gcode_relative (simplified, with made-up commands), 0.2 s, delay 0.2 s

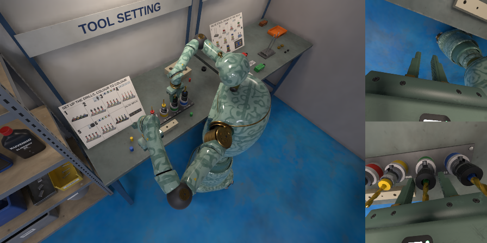R 404 -81 129, 0 0 -100, -41 -91 0, 53. L 353 354 242, 0 0 -100, -43 -90 0, 24. Base. Camera 133 690 1069, 14 -54 -83, -94 -34 7

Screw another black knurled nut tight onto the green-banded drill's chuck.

T1 G91 G1 X0.2 Y0.0 Z-0.4 A0.0 B0.0 C-0.1 S13.3
